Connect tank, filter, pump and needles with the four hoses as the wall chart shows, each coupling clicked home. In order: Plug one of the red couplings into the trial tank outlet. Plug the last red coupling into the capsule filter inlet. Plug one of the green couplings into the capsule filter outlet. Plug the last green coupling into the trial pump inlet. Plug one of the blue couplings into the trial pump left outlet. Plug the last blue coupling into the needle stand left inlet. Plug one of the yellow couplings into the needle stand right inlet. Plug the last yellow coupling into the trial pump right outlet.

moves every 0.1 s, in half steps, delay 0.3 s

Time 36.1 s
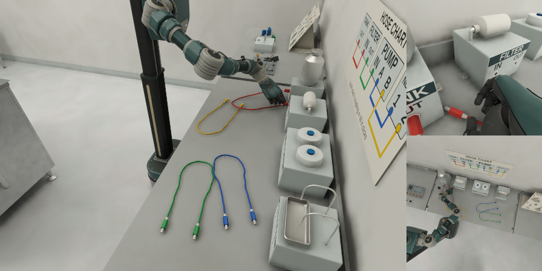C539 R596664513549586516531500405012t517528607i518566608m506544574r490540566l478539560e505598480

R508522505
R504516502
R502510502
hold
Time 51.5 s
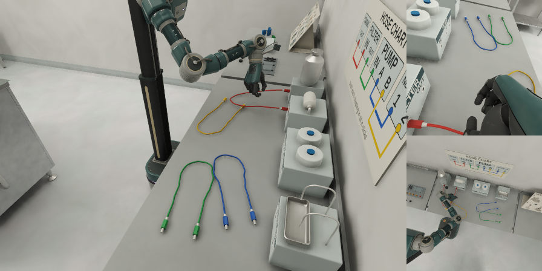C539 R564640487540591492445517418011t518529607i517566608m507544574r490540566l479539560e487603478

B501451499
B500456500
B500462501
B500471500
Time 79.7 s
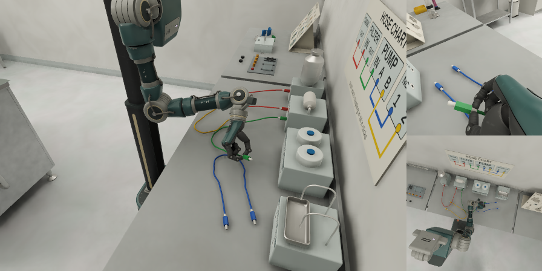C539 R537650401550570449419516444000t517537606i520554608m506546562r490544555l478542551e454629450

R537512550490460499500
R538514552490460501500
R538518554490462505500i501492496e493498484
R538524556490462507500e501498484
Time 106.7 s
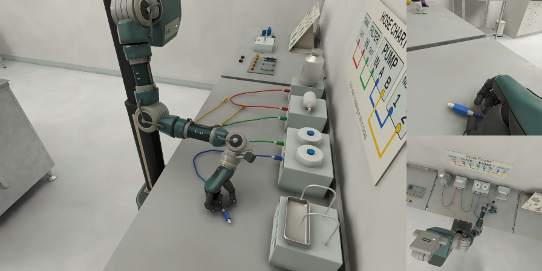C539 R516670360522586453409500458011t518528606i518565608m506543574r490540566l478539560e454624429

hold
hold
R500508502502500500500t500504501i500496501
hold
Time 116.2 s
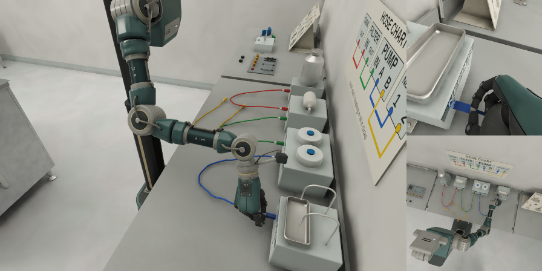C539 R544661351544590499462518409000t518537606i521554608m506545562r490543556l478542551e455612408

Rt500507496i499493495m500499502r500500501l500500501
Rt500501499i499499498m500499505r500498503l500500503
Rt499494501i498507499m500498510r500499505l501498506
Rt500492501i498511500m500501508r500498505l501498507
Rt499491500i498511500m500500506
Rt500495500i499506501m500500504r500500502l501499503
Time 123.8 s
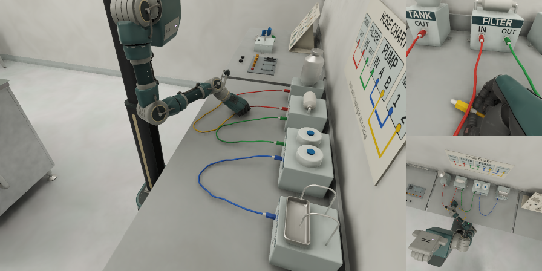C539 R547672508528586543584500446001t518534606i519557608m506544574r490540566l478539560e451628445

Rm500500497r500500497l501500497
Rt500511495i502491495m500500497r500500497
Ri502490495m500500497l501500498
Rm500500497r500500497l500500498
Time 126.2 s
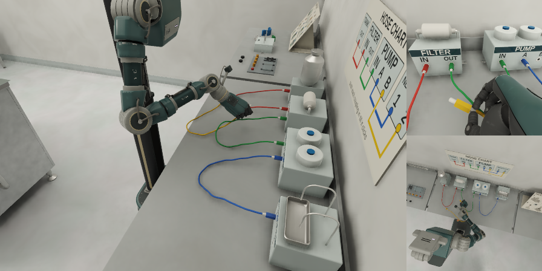C539 R545649464541583538568500427000t518537606i519554608m506545562r489543555l478542551e439619417

R475488393502524496500e451458455
R471490394502522494500e449454457
R467492396502522494500e447452459
R463494396502522496500e447448461
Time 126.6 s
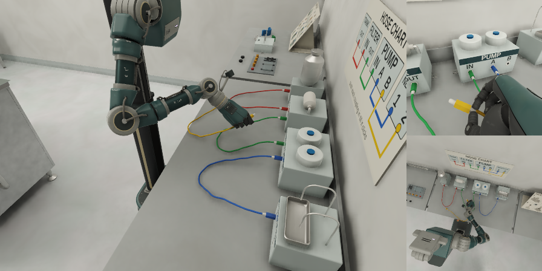C539 R542646441550580533555500417000t518537606i519554608m506545562r489543555l478542551e430611408

R461496398502522496500e450444465
R457498399502520496500e450442467
R455500399500520496500e450442471
R455502399500520496500e454444477
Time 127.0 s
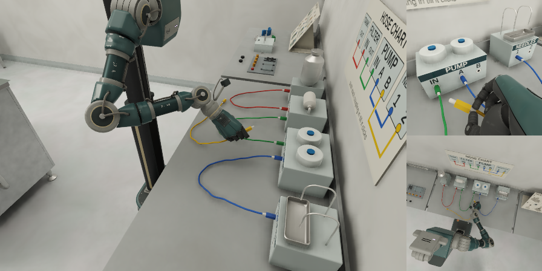C539 R535645419557578526542500409000t518537606i519554608m506545562r489543555l478542551e419601400

R453502401500520494500e459446483
R451502401502520494500e459448487
R451504401500520496500e463454490
R451504401500522496500e468462496
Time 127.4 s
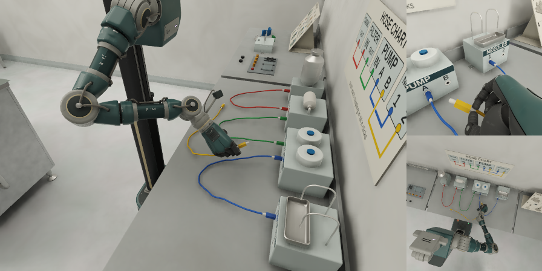C539 R527645400562576520530500405000t518537606i519554608m506545562r489543555l478542551e410589395

R449506401500522496500e470472502
R449508403500520496500e470480506
R449510403500520496500e475488510
R449510403500522494500e481496511
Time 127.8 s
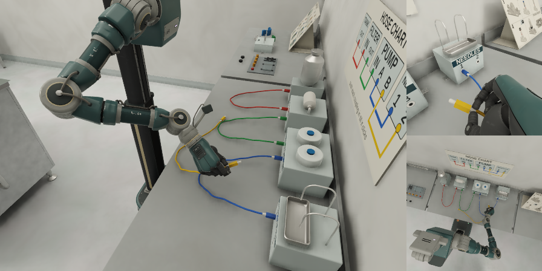C539 R516646376567574510514500401000t518537606i519554608m506545562r489543555l478542551e403581394

R449512403500524494500e487504513
R451514403500524496500e493510511
R457516401500524496500e501518510
R461520400500526494500e513528507
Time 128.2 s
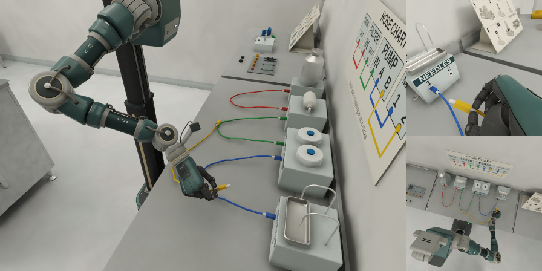C539 R507648358570571501502500400000t518537606i519554608m506545562r489543555l478542551e399580396

R480530407497528492500e531546508
R508540417497532492500t500510495i502491495
R545546447498526494500t500512494i502489494
R579542487498516498500t501514492i502488492
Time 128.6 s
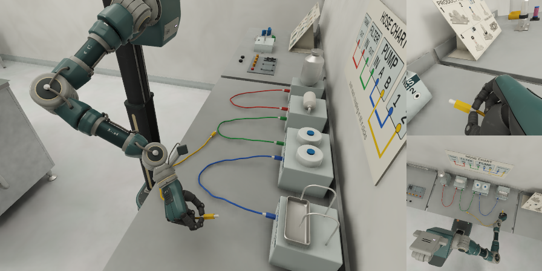C539 R498652336572568489484500401000t518537606i519554608m506545562r489543555l478542551e401585398

R598534519t501515491i501486491
R596526532t502517490i502484490e579548511
R580520533t501513493i502488493r500501500
R566514528t501509495i501492495m500500499
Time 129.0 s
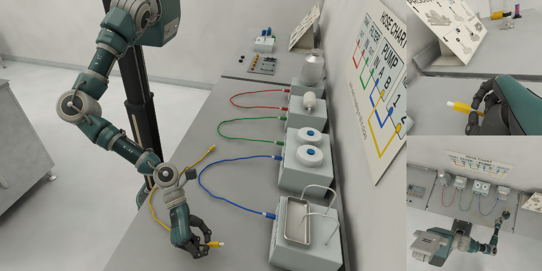C539 R512661328572566477470500405000t518537606i519554608m506545563r489543555l478542551e417601401

R552510523
R537506518i502491495
R523504512m500500501
hold
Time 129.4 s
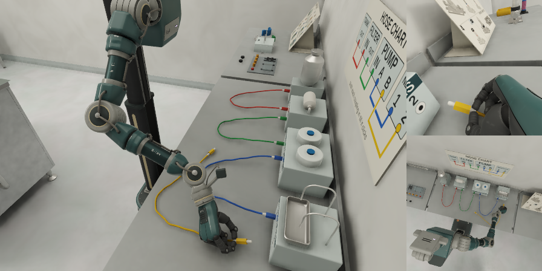C539 R527665333572566477470499405000t518537606i519554608m507545562r490543556l478542551e429607403

hold
hold
hold
hold
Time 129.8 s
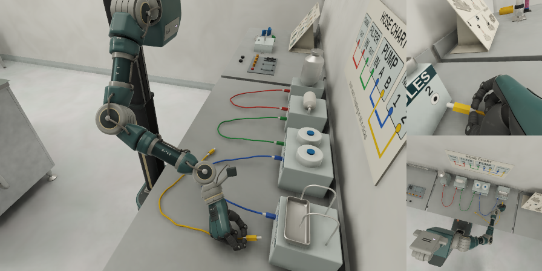C539 R530666334571566477469499405000t518537606i521554608m506545563r490543556l478542551e432609404

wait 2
R504498498502500500500
R509498491
R517498487
R519500489500502500500
R520500493
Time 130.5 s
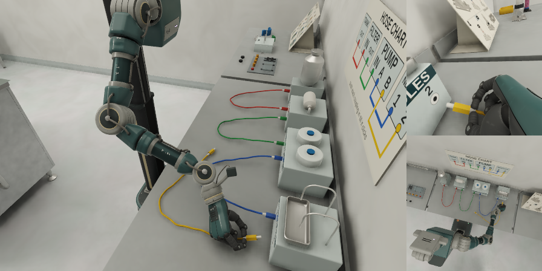C539 R531666333572566477470500405000t518537606i521554608m506545563r490543556l478542551e433609404

R518500495
R514498495
R512498497
R510498499
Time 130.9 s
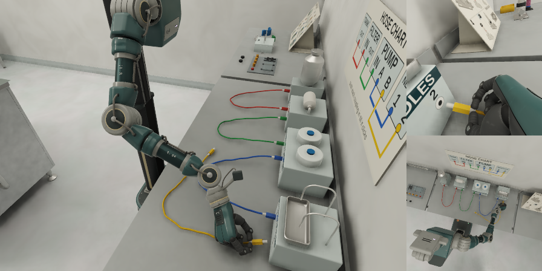C539 R534666331571566477469500405000t518537606i521554608m506545563r490543556l478542551e439609404

R508496501500500502500
R504488504505504512500e513484483
R501480508510510525500e516476475
R499474510514514535500t501510495e528474472
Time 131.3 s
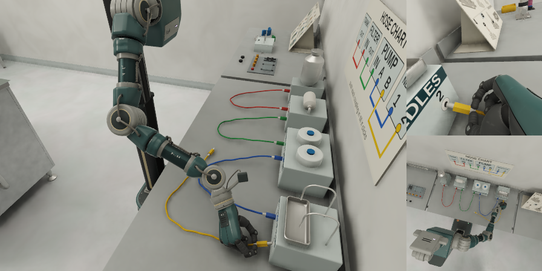C539 R537666330571566477469500405000t518537606i521554608m506545563r490543556l478542551e442609404

R503472514517514539500t502512493i500489493
R505472512517512539500t502514492i500487492
R507474510514510533500t502515491i501486491
R504482506507508522500t503517489i503484489
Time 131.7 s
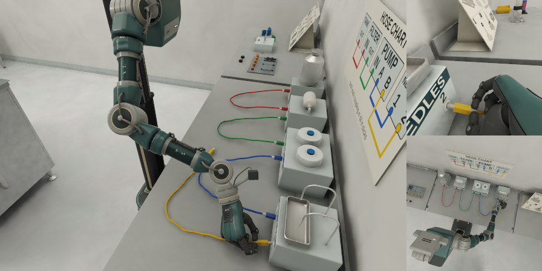C539 R536663331553582478460501408000t517537606i521554608m506545563r490543556l478542551e446605399

Rt503519488i503483488
R502496502500500502500
hold
hold
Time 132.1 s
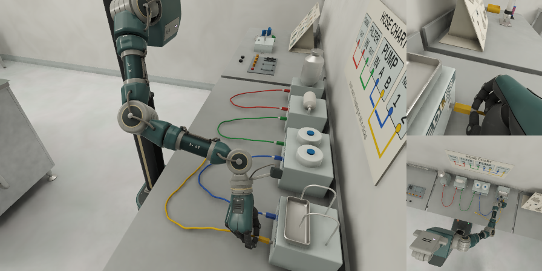C539 R536660332538590481455500411000t517538606i519554608m506545563r490543556l478542551e453603398

R506498500506500498500
R512498499512500495500
R516496497514500493500
R520496497514500493500
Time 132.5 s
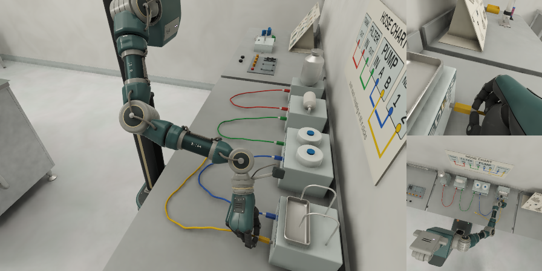C539 R536660332538591482455501410000t516538606i519554608m507545563r490543556l478542551e453603398

R520496499514500495500
R522494501512498495500
R524494500510498495500
R524494498508500495500
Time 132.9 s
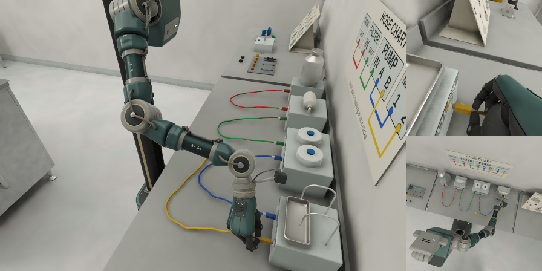C539 R537660332541591492455512412000t516538606i519554608m507545563r490543556l478542551e456602397

R524494500506500496500
hold
hold
hold
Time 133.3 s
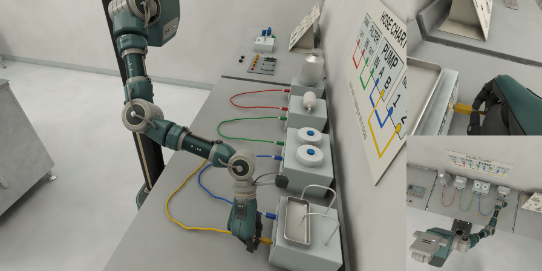C539 R537661332542591496455517412000t516538606i519554608m507545563r490543556l478542551e457602397

R524494500494498498500
R526494500486498501500
R528494500482498503500
R528492500480498503500
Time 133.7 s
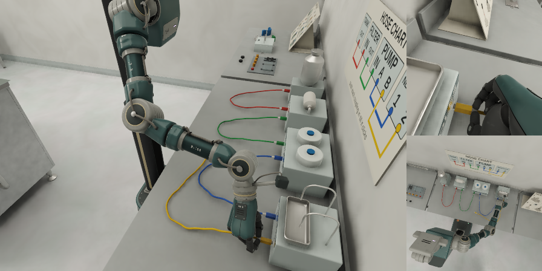C539 R537661332542591495455516412000t516538606i519554608m507545563r490543556l478542551e457602397

R524494502482498503500
R524494502484498501500
R524494500490498501500
hold
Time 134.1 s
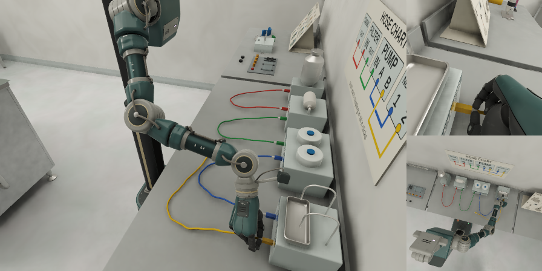C539 R538661331539591484455504411000t516539606i519554608m507545563r490543556l478542551e458603398

R524494500498498498500
hold
hold
R516494501
R510494503
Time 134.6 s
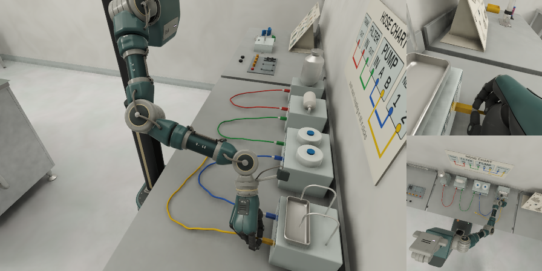C539 R538661331538591481455500411000t516539606i519554608m507545563r490543556l478542551e458603399

R504496504
R500496504
R498496504
R498496504
hold
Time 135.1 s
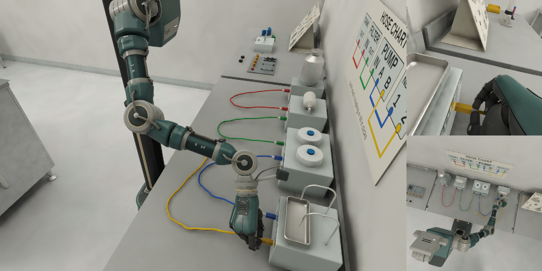C539 R538661331538590481455500410000t516539606i519554608m507545563r490543556l478542551e456603398

hold
Rt504515490i503485490m500500501r500499501l500500501
Rt503506495i501495495m500499505r500498503l501499504
Rt502494499i499507499m500499506r500499505l501498506
